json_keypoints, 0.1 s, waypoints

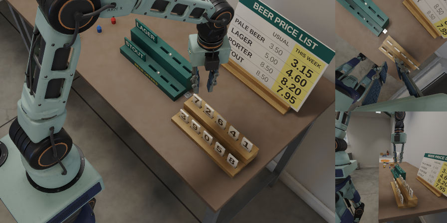R 473 -90 244, 0 0 -100, 83 -55 0, 28. Base. Camera -56 -502 1145, 37 39 -84, 74 -67 1
{"arm": {"points": [473.8, -89.3, 364.5, 453.1, -76.3, 244.5, 493.3, -103.0, 244.4]}, "base": [0.0, 0.0, 0.000]}

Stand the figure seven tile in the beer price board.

{"arm": {"points": [509.4, -41.1, 290.0, 490.0, -39.5, 169.9, 530.0, -43.7, 170.1]}, "base": [0.5, -0.1, 0.000]}
